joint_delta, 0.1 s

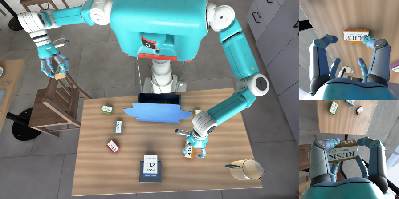R joints 1 79 35 130 96 -89 57, 362 -402 325, 51 26 -82, 84 -37 41, 58, tips 0 -38 123, 34 0 122, 0 33 122, -39 0 122. L joints 52 44 -43 93 53 -89 88, 551 246 99, 28 -1 -96, -72 -66 -20, 77, tips 0 46 123, 44 0 123, 0 -44 123, -44 0 123. Torso joints 392. Base. Camera 696 134 918, -40 -16 -90, -19 98 -9

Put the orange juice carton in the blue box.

R500500500500501500500485t500516495i491493498m493492498r522493494 L506462483436472514515501t500499500i501500500m500499500r499500500 B500500500
